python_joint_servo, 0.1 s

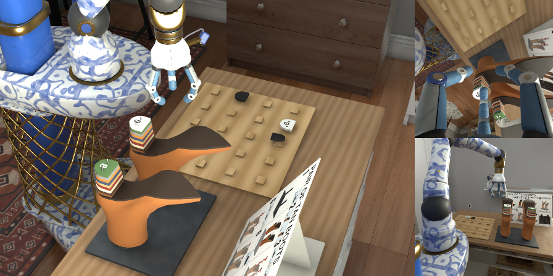R joints -21 22 -71 99 23 74 9, 427 -231 300, 1 1 -100, 45 -89 0, 49, tips 0 -32 146, 29 16 147, -28 16 146. Torso joints 445. Base. Camera 882 -1193 1100, -27 70 -66, 94 35 -2
arm.servo_j([-0.373, 0.389, -1.232, 1.727, 0.405, 1.289, 0.152])
arm.gripper.move(0.049)
arm.move_thumb(0.000, -0.032, 0.146)
arm.move_index(0.029, 0.016, 0.147)
arm.move_middle(-0.028, 0.016, 0.146)
torso.move(0.445)
base.move(0.000, 0.000, 0.000)

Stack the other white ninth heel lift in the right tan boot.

arm.servo_j([-0.456, 0.446, -1.182, 1.724, 0.459, 1.256, 0.266])
arm.move_thumb(0.000, -0.031, 0.146)
arm.move_index(0.028, 0.016, 0.147)
